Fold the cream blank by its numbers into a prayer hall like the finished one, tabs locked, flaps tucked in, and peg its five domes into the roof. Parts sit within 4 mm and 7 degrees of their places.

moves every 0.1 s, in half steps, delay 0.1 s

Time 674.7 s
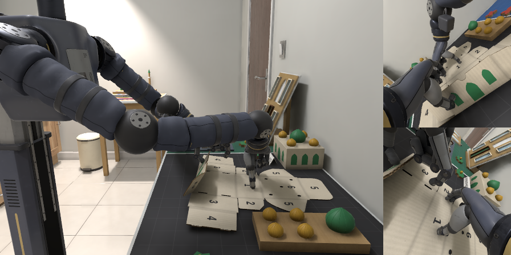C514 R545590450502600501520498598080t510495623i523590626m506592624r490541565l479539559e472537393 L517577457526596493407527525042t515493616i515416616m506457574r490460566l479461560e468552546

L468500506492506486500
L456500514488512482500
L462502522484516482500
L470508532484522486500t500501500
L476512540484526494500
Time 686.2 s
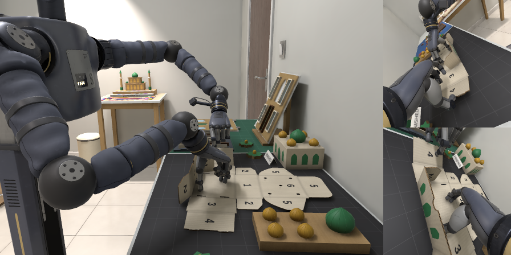C514 R514590442502600500580499560073t515502624i523591625m506591625r490540566l478539559e445552365 L520578491499599484510516598042t516493615i515416616m506456574r490460566l479461560e481492568

L504480500t498490497
L510496530486500504500
Rt502507501m500510501 L514516552472500504500t500504501
Rm500508501 L512546554466500504500t501507503
Rm500507501 L510564538466500504500t501507502
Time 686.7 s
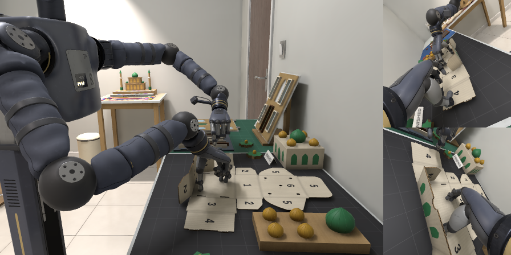C514 R514590442501600500580499561075t515503624i523591625m507595625r490540566l478539559e446553365 L521577495497596471510529595034t514485613i515416616m506456574r490460566l479461560e478495572

Rm500506502 L506554502474500504500
Rm500506502 L500530468484500502500
R498536498m500505502 L498490448492500502500
L494454442496500502500
Rm500505501 L492434428t500494500
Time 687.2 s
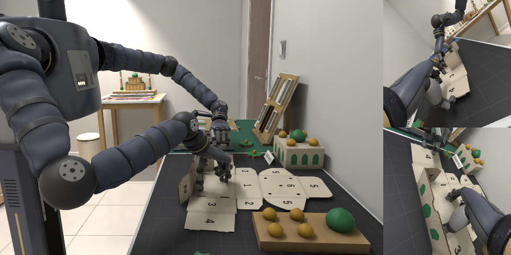C514 R515590442502600500580498561075t514501624i523591625m505593626r490540566l478539559e445552365 L521582493496590456509544589046t515497615i515416616m506456574r490460566l479461560e476508573

R496536496t504509501m501505501 L492436422t500491499
Rm501502501 L490446420t499491499
R496536496t505509501m502501501 L492452422496500502500
R496536498m501499501 L492454424494500502500t500497500
Rt505508501m501498501 L492462424e524476470
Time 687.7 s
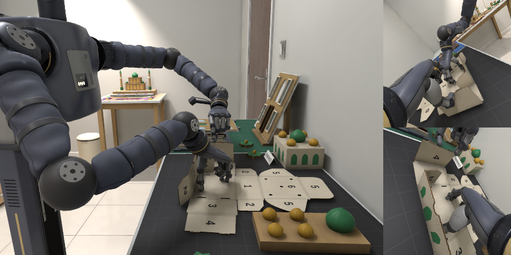C514 R515589442502600500580499561076t514503624i523591625m506596626r490540566l478539559e446552365 L518567476495589456510545589037t515488615i515416616m506456574r490460566l479461560e479500570

Rm500497501 L496476444t500499500e518482476
Rm500496501 L502490474
Rm500495501 L520498514502500500500
Rm500494501 L542498544506500500500t500500501
Rt505509500m500493501 L564504556510500500500t500501501
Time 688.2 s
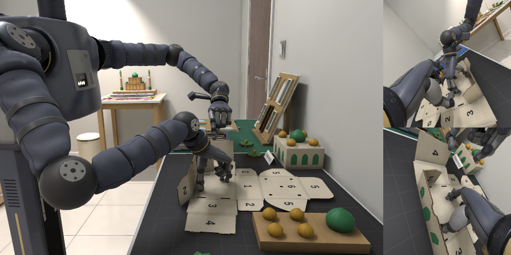C514 R515590442502600500579499561076t514502625i523591625m506595625r490540566l478539559e446552366 L519561468495589455510545589037t515488615i515416616m506456574r490460566l479461560e483497565

Rm500493501 L572512552510500500500t500502500
Rm500492501 L574524538510500500500
Rt506510501m500491501 L574536522510500498500t500502500
Rt506511501 L568550500510500498500
Rm500490500 L558564480510500500500
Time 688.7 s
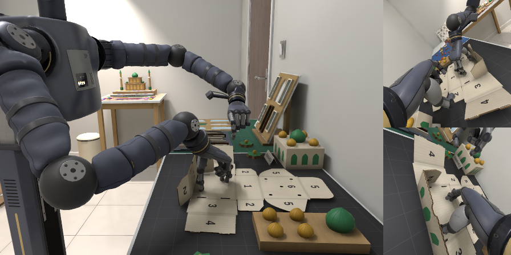C514 R515590442502600500579498561076t514501624i523591625m506595625r490540566l478539559e446552365 L535565478496593462510538592039t515490615i515416616m506456574r490460566l479461560e486497560

Rm500489500 L536574470514500498500
Rt506512501 L512580468520500496500
Rt507512501m500489501 L498572474522498496500
Rt507513501m500489501 L496558480520498498500
Rm500489501 L500536488514500498500
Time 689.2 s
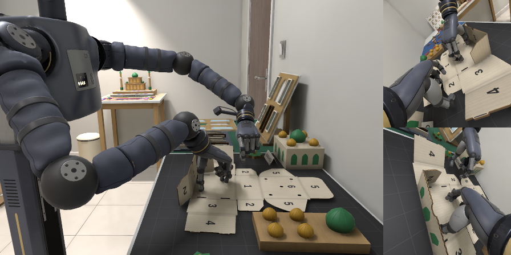C514 R515590442501600500579499561076t514501624i523591625m506593625r490540566l478539559e446552366 L542583472497597476510524596040t515491615i515416616m506456574r490460566l479461560e493505545

Rm500489501 L502516494
Rt507514501m500488500
hold
Rt507515501
Rm500492501 L504496500
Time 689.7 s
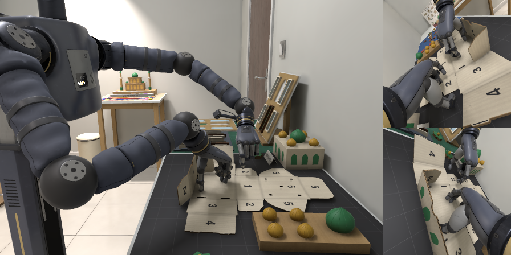C514 R515590442501600500579499561073t515502624i523591625m507588625r490540566l478539559e446552365 L541588471498598482510518598040t515491615i515416616m506456574r490460566l479461560e494505542

L504486500
Rm499493501 L502494494
Rt507515501m499494501 L502512486
L504518484
Rm499494501
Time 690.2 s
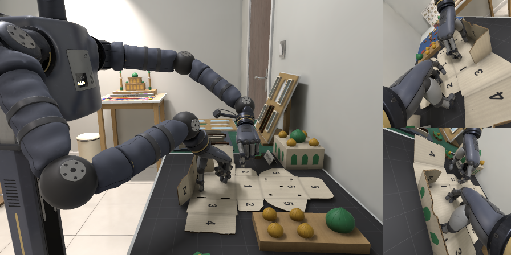C514 R515590442502600500579499561072t515502624i523591625m506589625r490540566l478539559e446552365 L541587469498598482511518598040t515491615i515416616m506456574r490460566l479461560e494505541

Rm499495501 L504504498
hold
Rm500496501
Rt508515500
Rm500497501 L504506500
L502510498
L502516496
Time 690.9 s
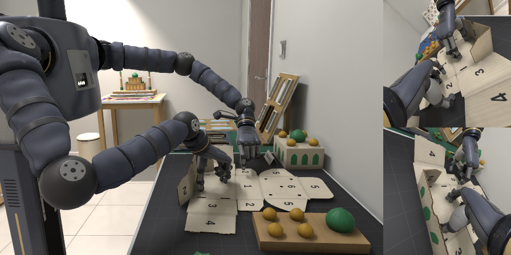C514 R515590442502600500579499561072t515503624i523591625m506589625r490540566l478539559e446552365 L542588469498598482510518598040t515491615i515416616m506456574r490460566l479461560e494506540

Rm499497501 L504518496
L504518496
Rm499498501 L502512492
L502506488502498500500
L500506486
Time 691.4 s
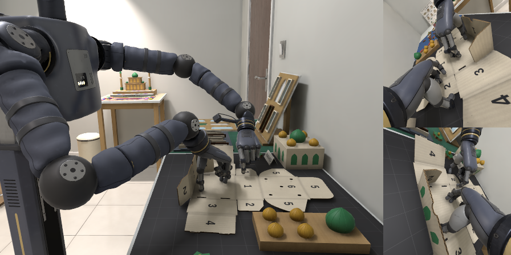C514 R515590442502600500579499561072t515503624i523591625m506589625r490540566l478539559e446552365 L541591467498598482510518598040t515491615i515416616m506456574r490460566l479461560e494508539

Rm500499501 L500504484
Rm500499502 L502500488t501498500
L502496490t501497499
L502490492t501496499
Rm500500502 L500486490
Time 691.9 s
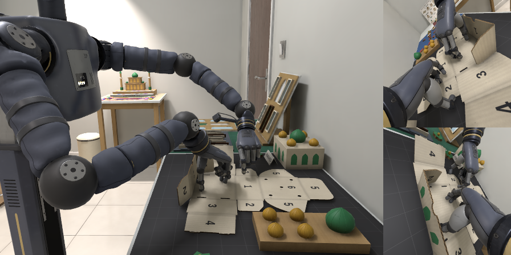C514 R515590442502600500579499561070t516505624i523591625m506589625r490540566l478539559e446552365 L541590466499599483510517598043t515493616i515416616m506456574r490460566l479461560e495507538

Rm500501501 L500482488t501495498
Rt506510500m500502501 L500480484t501494498
Rt505507501m500503501 L500480482
Rt504505501 L498482480t501494498
Rt503503501m500505501 L498482476
